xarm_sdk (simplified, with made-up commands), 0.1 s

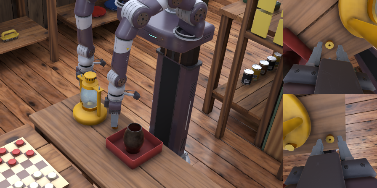R 372 -119 841, 0 0 -100, 1 -100 0, 42. L 414 134 843, 0 0 -100, -72 -69 0, 42. Base. Camera 1351 1140 1983, -60 -55 -58, -71 70 8
right.set_servo_cartesian([372.4, -119.2, 841.2, -180.0, 0.0, 0.3])
right.set_gripper_position(377)
left.set_servo_cartesian([414.2, 133.9, 843.4, -179.9, -0.2, -46.2])
left.set_gripper_position(376)
base.move(0.0, 0.0, 0.0)

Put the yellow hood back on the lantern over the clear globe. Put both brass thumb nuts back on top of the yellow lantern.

right.set_servo_cartesian([370.3, -118.5, 821.5, -179.9, -0.2, 0.3])
left.set_servo_cartesian([412.8, 136.1, 822.8, -179.8, -0.3, -46.2])
base.move(0.2, -0.1, 0.0)
